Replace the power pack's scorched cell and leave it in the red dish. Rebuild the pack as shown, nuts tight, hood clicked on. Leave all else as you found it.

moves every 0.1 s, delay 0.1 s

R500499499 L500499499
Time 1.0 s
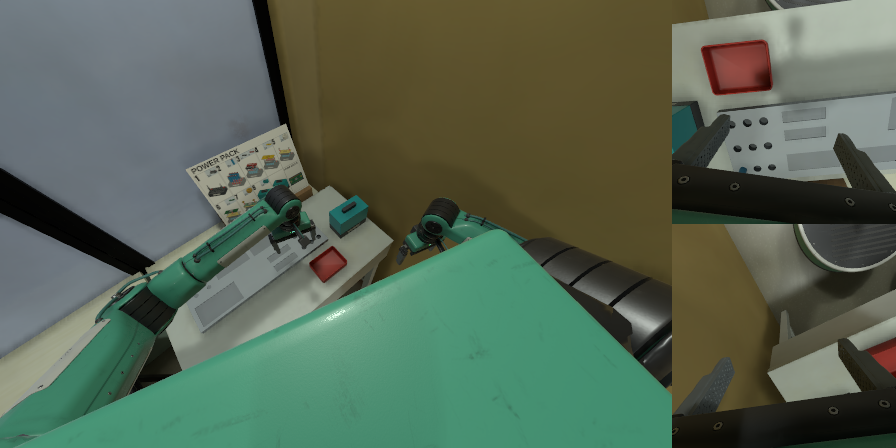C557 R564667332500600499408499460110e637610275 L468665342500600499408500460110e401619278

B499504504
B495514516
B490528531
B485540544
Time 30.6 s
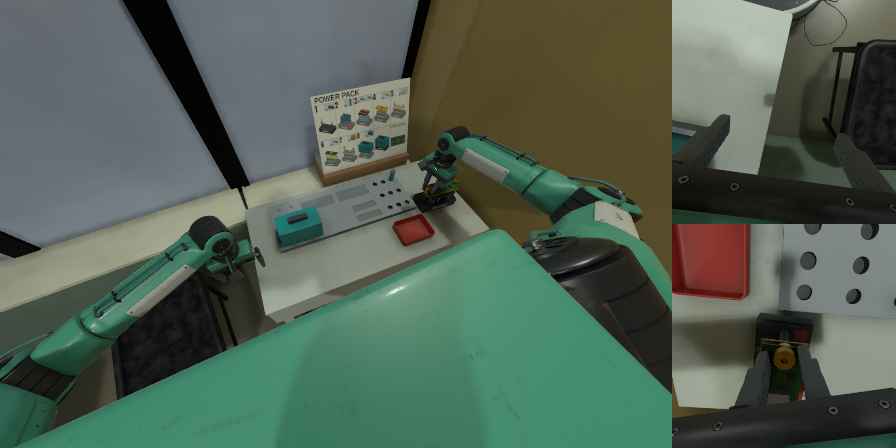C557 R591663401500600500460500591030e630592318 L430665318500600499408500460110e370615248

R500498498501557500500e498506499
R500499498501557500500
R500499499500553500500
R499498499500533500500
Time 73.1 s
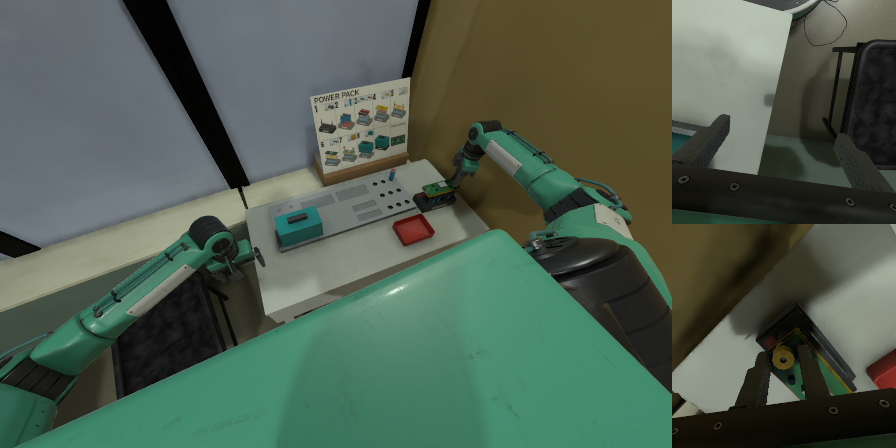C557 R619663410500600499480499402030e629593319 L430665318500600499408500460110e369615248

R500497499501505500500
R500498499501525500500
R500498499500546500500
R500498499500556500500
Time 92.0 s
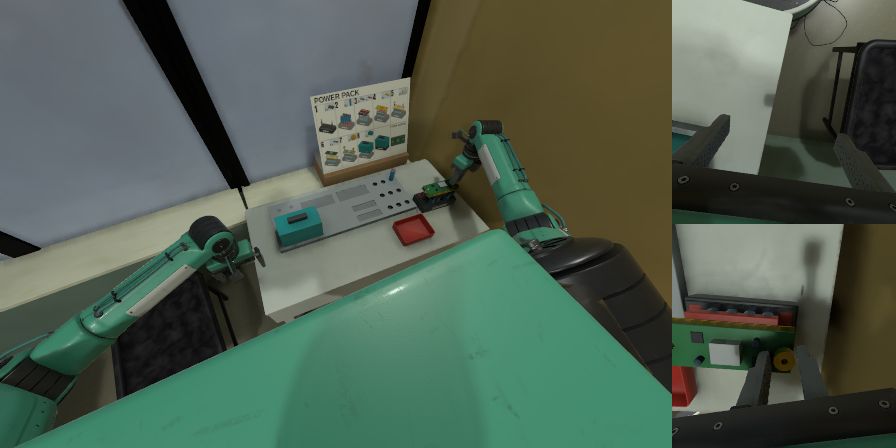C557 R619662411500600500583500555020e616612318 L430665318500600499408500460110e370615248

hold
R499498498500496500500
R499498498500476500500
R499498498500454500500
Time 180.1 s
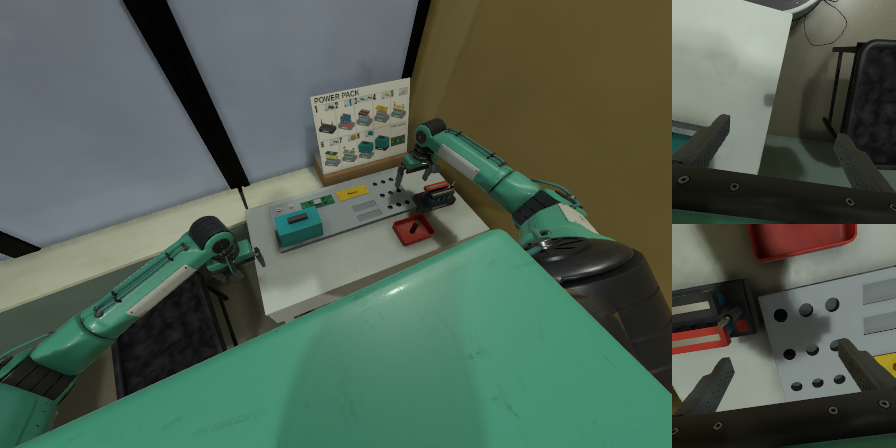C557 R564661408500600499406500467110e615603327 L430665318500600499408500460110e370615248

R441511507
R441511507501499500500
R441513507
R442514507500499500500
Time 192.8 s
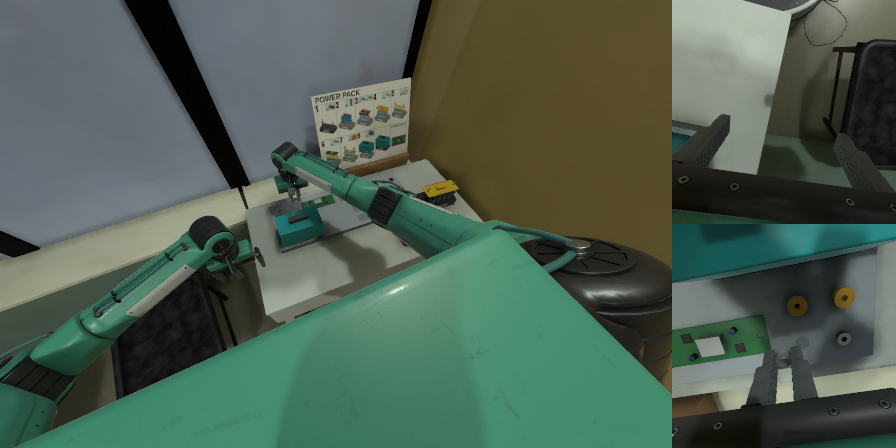C557 R466670396500600500407500464015e542615342 L430665318500600499408500460110e370615248

R561477502
R563480503
R563482503499501500500
R563483502
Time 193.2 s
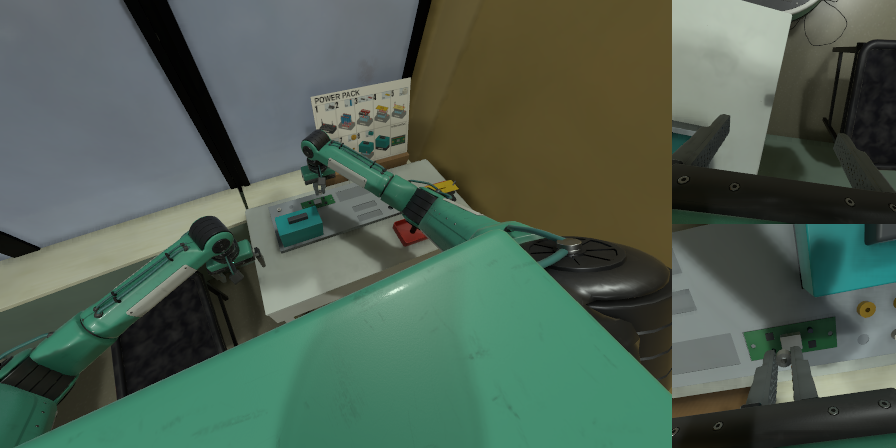C557 R492661398499600500406500465015e566616341 L430665318500600499408500460110e370615248

R564485502
R564486503e550489494
R564487503500501499500e549487493
R564487502
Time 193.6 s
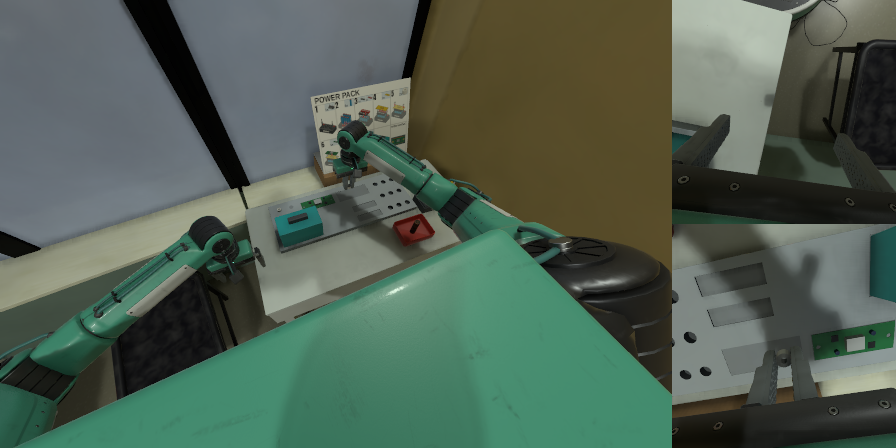C557 R519656399500600500406500466015e589612338 L430665318500600499408500460110e370615248

R563488502
R563489503500501500500
R563490502
R563491502
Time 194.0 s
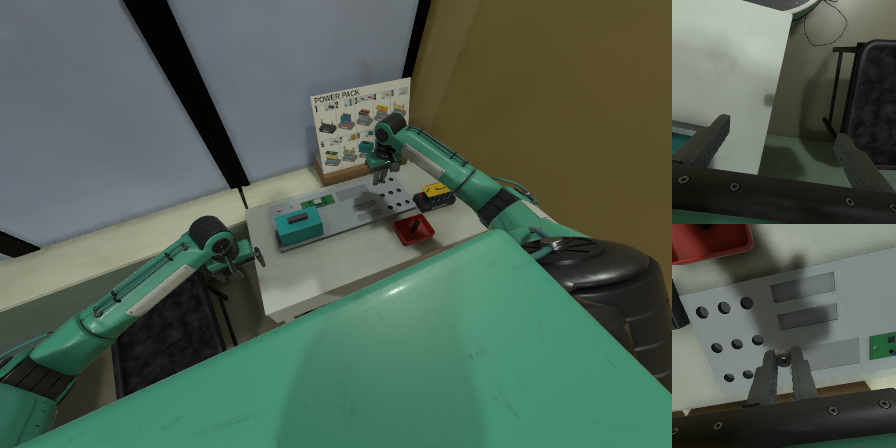C557 R547651400500600500406500467015e609605331 L430665318500600499408500460110e370615248

R564492502
R564494502
R563496502500501500500
R560498502
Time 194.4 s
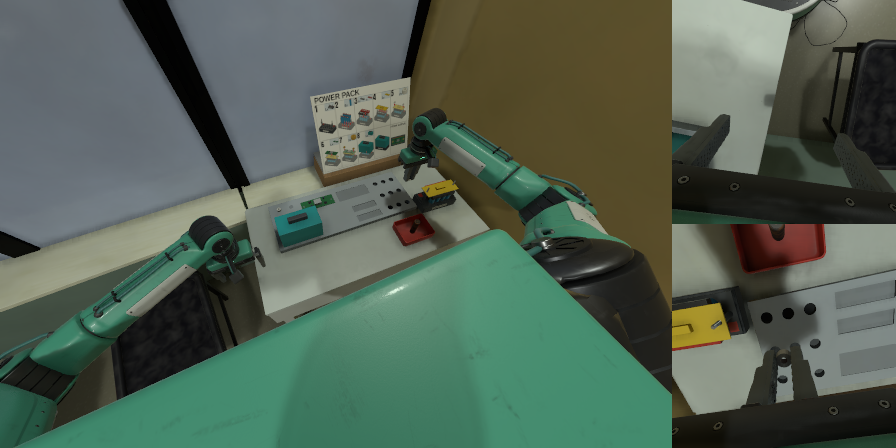C557 R574649402499600500405499467015e624595323 L430665318500600499408500460110e370615248

R550502501500501499500
R535506500
R520509500
R508508500
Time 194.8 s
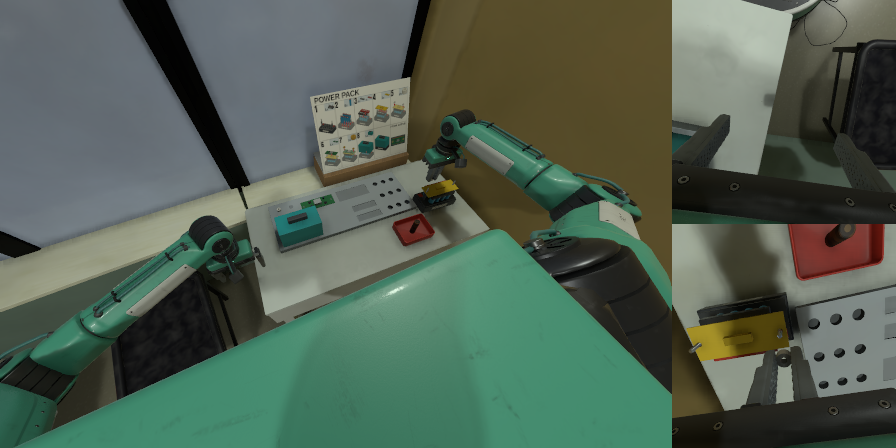C557 R591652403500600500405500468015e631590318 L430665318500600499408500460110e369615248

R501506499
R499504498
R499502498
hold
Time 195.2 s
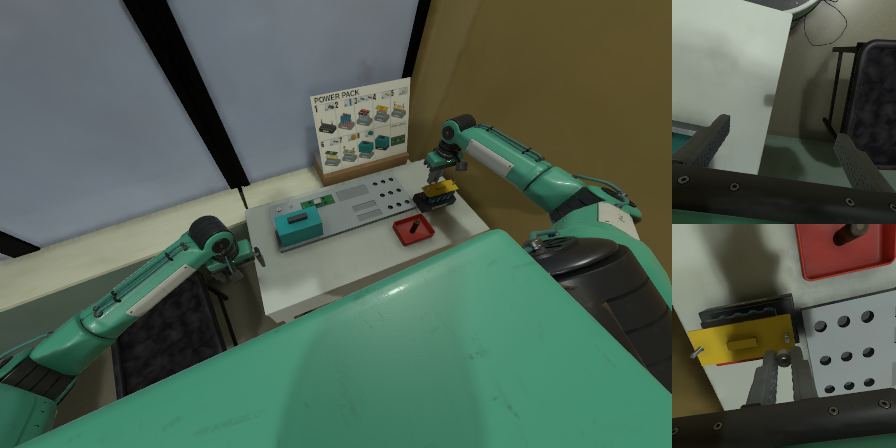C557 R591654402500600500405500468015e630591318 L430665318500600499408500460110e369615248

hold
R500499499
hold
R499501497
R497504494
R498508494
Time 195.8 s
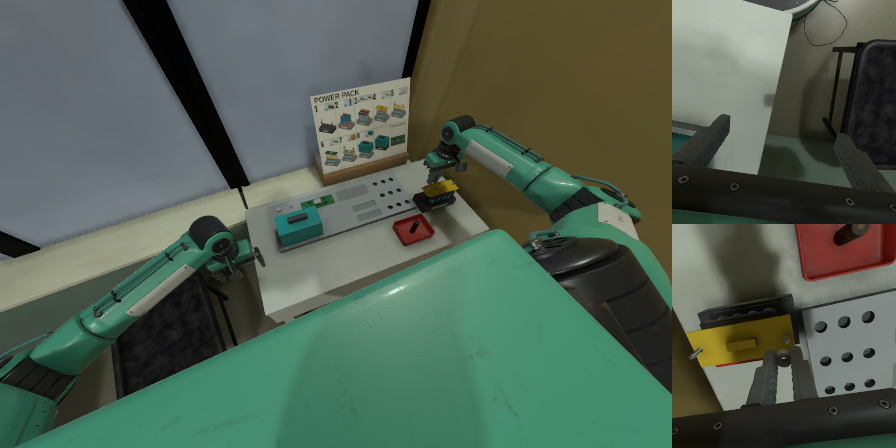C557 R591655402500600500405500468015e631592318 L430665318500600499408500460110e370615248

R499513496
R499515498
R499514499
R499512499
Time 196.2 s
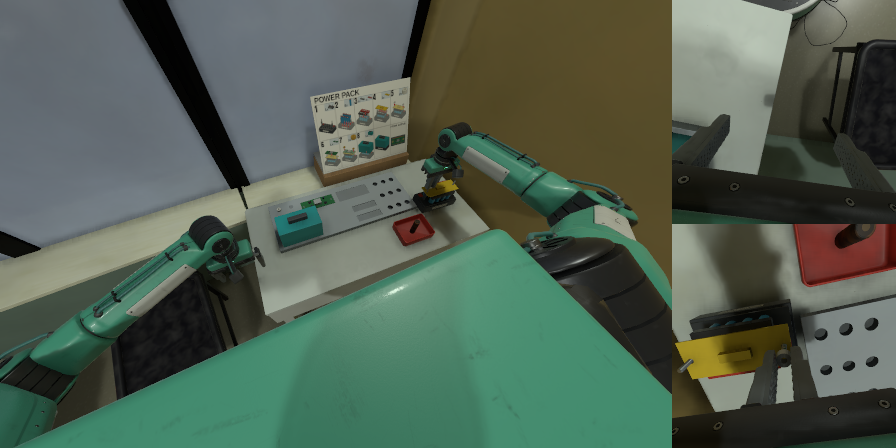C557 R590661401500600500405500468015e630594317 L430665318500600499408500460110e370615248

R500512498
R500509498
R500504498
hold
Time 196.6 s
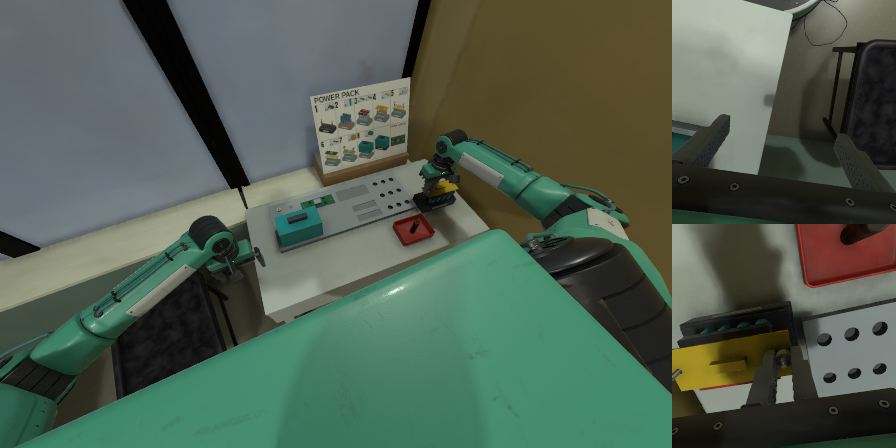C557 R590666401500600500405500468015e629596317 L430665318500600499408500460110e370615248

hold
R500499498500500500513
hold
hold
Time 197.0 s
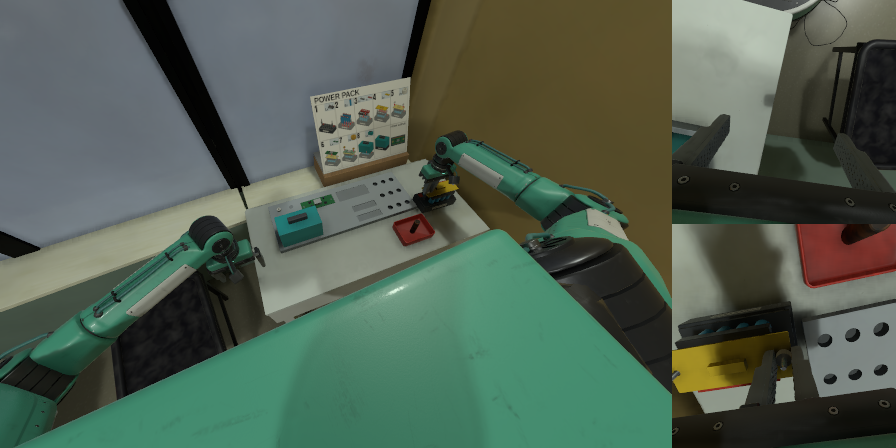C557 R591666401500600500405500468028e629596317 L430665318500600499408500460110e370615248

R499498499
R499496499
R499487499
R497477499
R484472498
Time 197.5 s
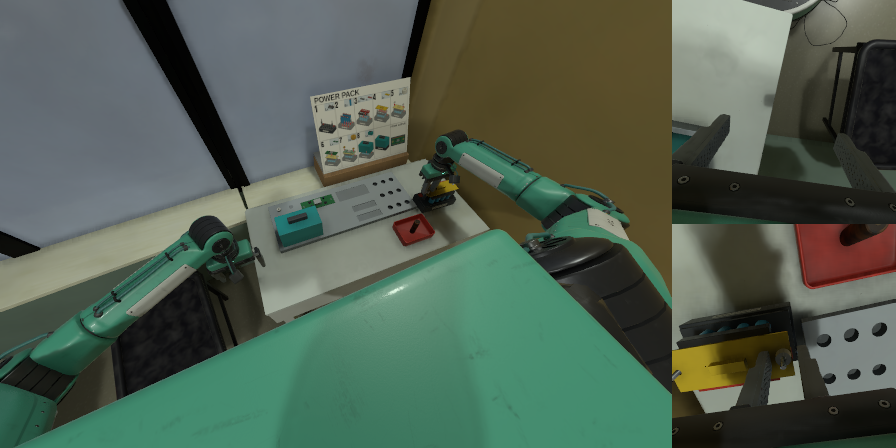C557 R590662401500600500405500468028e630594317 L430665318500600499408500460110e369615248

R468473496
R452479495
R441487495500499500500
R436493494
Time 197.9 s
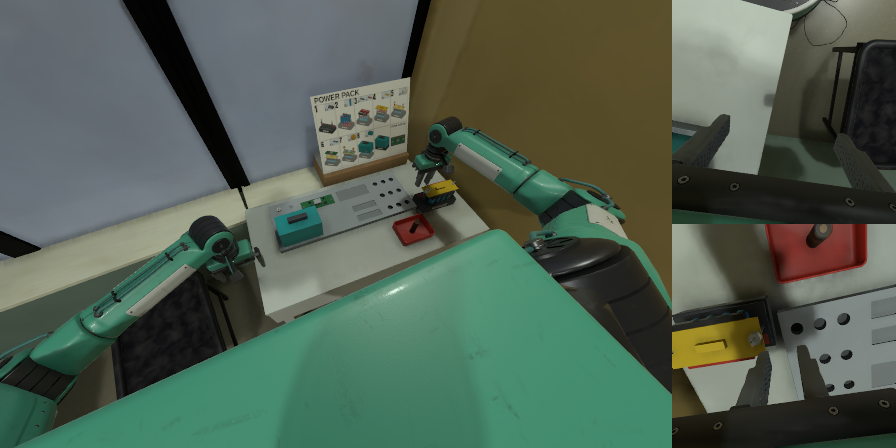C557 R575653400500600500405500468028e623598322 L430665318500600499408500460110e369615248

R435497494
R436500494e462519521
R435502494500499501500
R436503494
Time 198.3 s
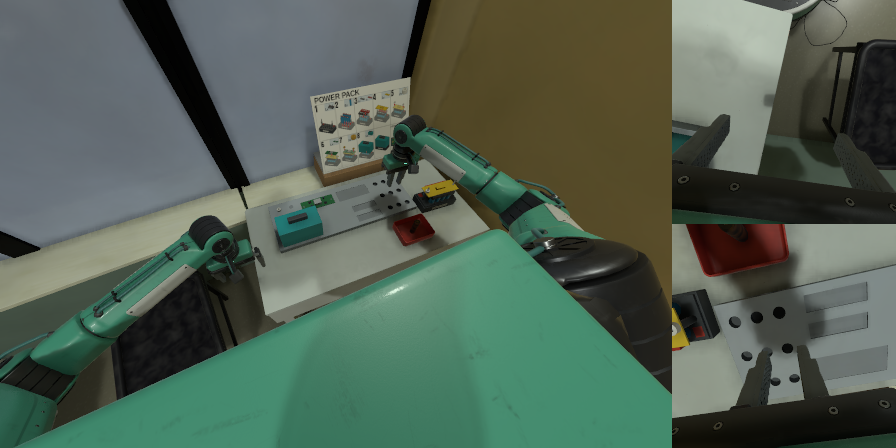C557 R544653398500600500406500467028e608606331 L430665318500600499408500460110e370615248

R436505493
R436506493
R436507494500499500500
R436507494
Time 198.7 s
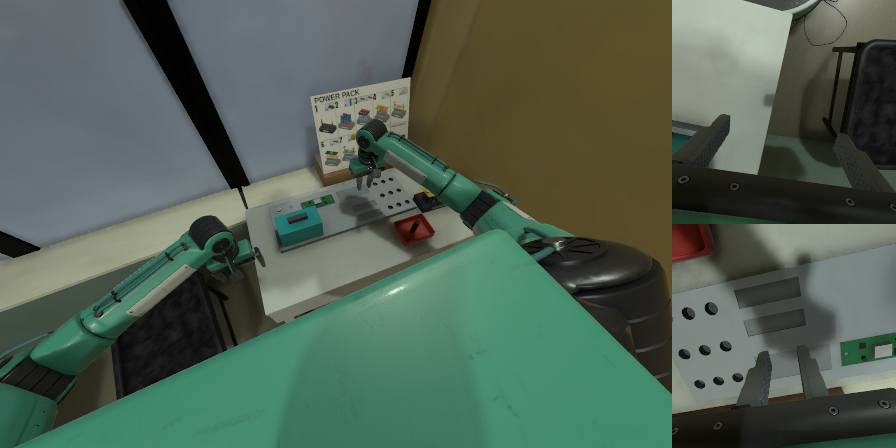C557 R519656396500600500406500466028e588614337 L430665318500600499408500460110e370615248

R436508494
R437510494
R437510494
R437511494
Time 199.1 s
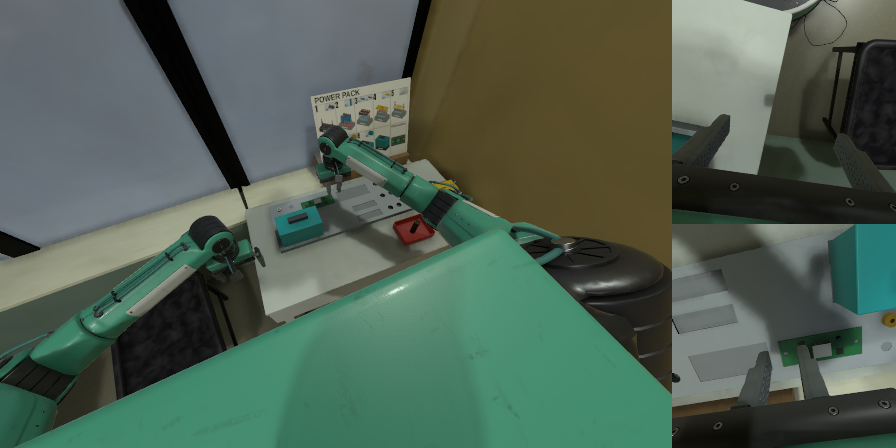C557 R492660394500600499406500466028e564617341 L430665318500600499408500460110e370615248

R438512494500499500500
R438514494
R438515494501499501500
R441517495501499501500
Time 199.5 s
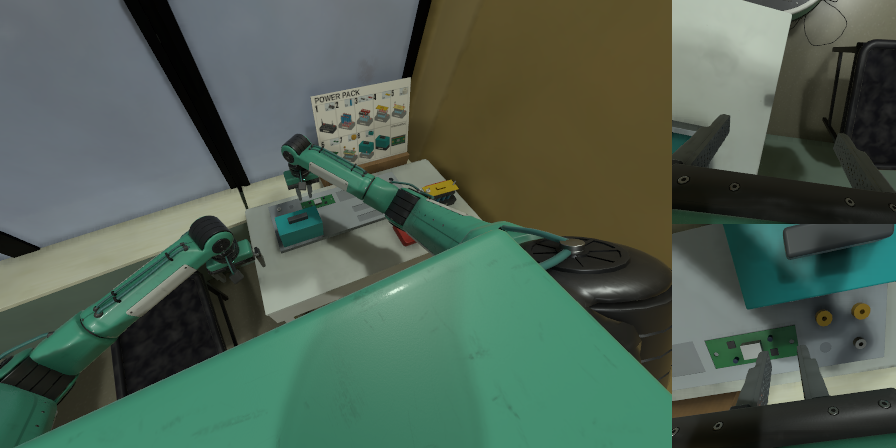C557 R461667391500600499406500465028e539615341 L430665318500600499408500460110e370615248

R447519495
R461518496
R477516497
R491510499
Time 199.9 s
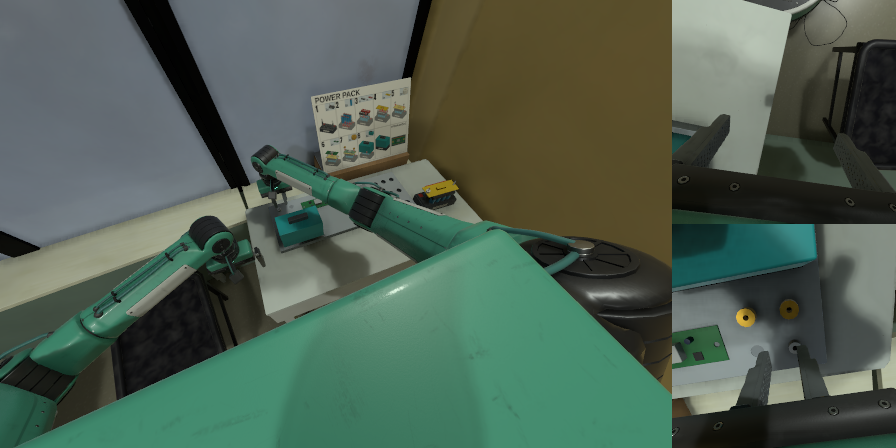C557 R444675390501600499407500464028e521611338 L430665318500600499408500460110e371615248

hold
hold
hold
R502505501
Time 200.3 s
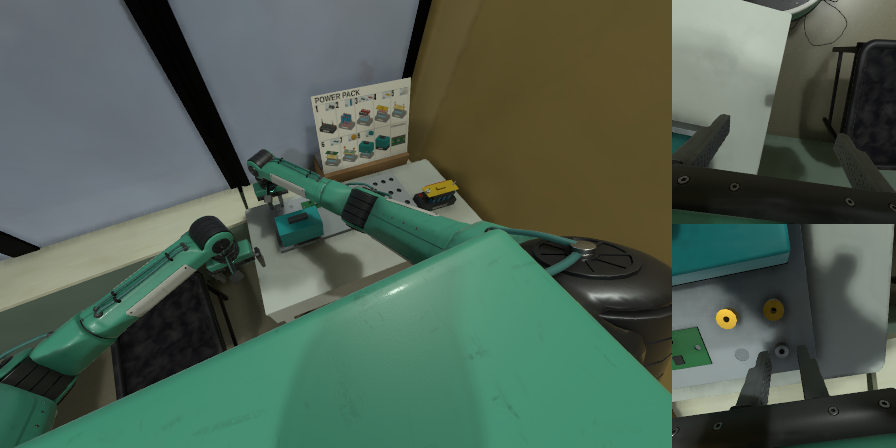C557 R443676390500600500407500464028e519611337 L430665318500600499408500460110e370615248

R502511503
R502514503
R502513501
R501507499
